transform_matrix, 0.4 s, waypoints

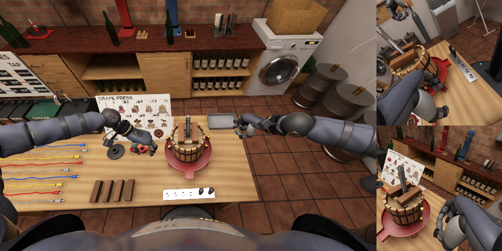R 437 -198 323, -10 38 -92, 97 26 0, 0, tips 18 39 105, 19 51 107, 6 44 68, -10 41 61, -21 40 55. L 401 202 210, -22 7 -97, -3 100 8, 42, tips 15 -18 124, 24 -75 125, 7 -75 125, -10 -40 66, -21 -39 59. Base. Head 0 55. Camera 122 0 832, 57 0 -82, 0 -100 0
right matrix: -0.241 0.965 -0.102 0.437 0.885 0.262 0.385 -0.198 0.398 0.002 -0.917 0.323; gripper: 0.000; thumb: 0.018 0.039 0.105; index: 0.019 0.051 0.107; middle: 0.006 0.044 0.068; ring: -0.010 0.041 0.061; little: -0.021 0.040 0.055
left matrix: -0.976 -0.034 -0.217 0.401 -0.049 0.997 0.067 0.202 0.214 0.076 -0.974 0.210; gripper: 0.042; thumb: 0.015 -0.018 0.124; index: 0.024 -0.075 0.125; middle: 0.007 -0.075 0.125; ring: -0.010 -0.040 0.066; little: -0.021 -0.039 0.059
base: 0.000 0.000 0.000
head: 0.000 0.961

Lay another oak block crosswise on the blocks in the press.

right matrix: -0.241 0.965 -0.102 0.437 0.886 0.262 0.384 -0.198 0.397 0.002 -0.918 0.323; thumb: 0.017 0.041 0.105; index: 0.019 0.049 0.107; ring: -0.010 0.042 0.061
left matrix: -0.976 -0.025 -0.218 0.334 -0.043 0.996 0.078 0.277 0.216 0.085 -0.973 0.103; ring: -0.010 -0.041 0.066
